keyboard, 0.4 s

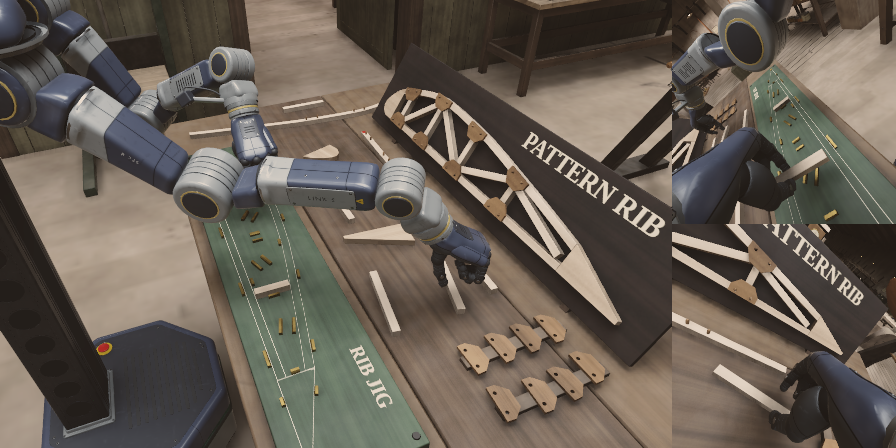R 193 615 617, 0 100 0, 99 0 12, 16, tips 15 25 125, 15 69 125, 7 44 74, -10 40 66, -22 38 59. L -182 571 844, 0 100 0, -37 0 93, 2, tips 15 -35 124, 16 -59 125, 7 -45 63, -10 -43 56, -22 -42 51. Base. Camera 659, -1 62 78, 100 2 0

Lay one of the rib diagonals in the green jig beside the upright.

R> d1 f17 w4 L> x1
